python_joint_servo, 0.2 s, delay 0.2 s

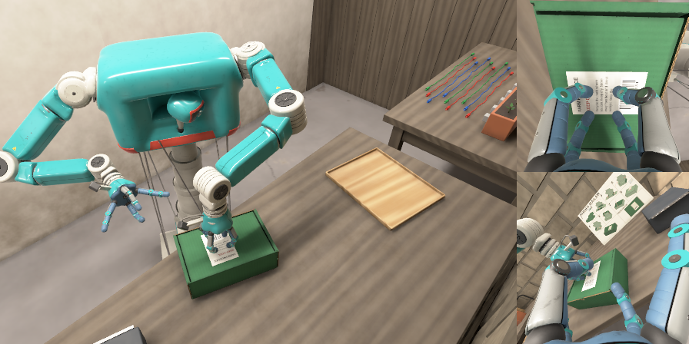R joints 17 57 -57 142 145 50 78, 399 -158 949, 89 44 -13, -11 -7 -99, 39, tips 0 -26 123, 96 0 108, 0 26 123, -93 0 112. L joints 89 23 -86 72 -87 76 -63, 510 38 886, 2 -1 -100, -62 -79 -1, 40, tips 0 27 124, 27 0 123, 0 -27 123, -28 0 124. Torso joints 437. Base. Camera 1105 -14 1676, -71 20 -67, 29 96 -2
right.servo_j([0.303, 1.000, -0.991, 2.471, 2.528, 0.880, 1.367])
right.gripper.move(0.039)
right.move_thumb(0.000, -0.026, 0.123)
right.move_index(0.096, 0.000, 0.108)
right.move_middle(0.000, 0.026, 0.123)
right.move_ring(-0.093, 0.000, 0.112)
left.servo_j([1.551, 0.407, -1.501, 1.248, -1.526, 1.326, -1.097])
left.gripper.move(0.040)
left.move_thumb(0.000, 0.027, 0.124)
left.move_index(0.027, 0.000, 0.123)
left.move_middle(0.000, -0.027, 0.123)
left.move_ring(-0.028, 0.000, 0.124)
torso.move(0.437)
base.move(0.000, 0.000, 0.000)

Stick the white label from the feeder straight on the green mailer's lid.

right.servo_j([0.304, 1.000, -0.990, 2.468, 2.529, 0.877, 1.369])
right.move_ring(-0.097, 0.000, 0.108)
left.servo_j([1.517, 0.384, -1.514, 1.220, -1.535, 1.306, -1.108])
left.move_ring(-0.027, 0.000, 0.124)
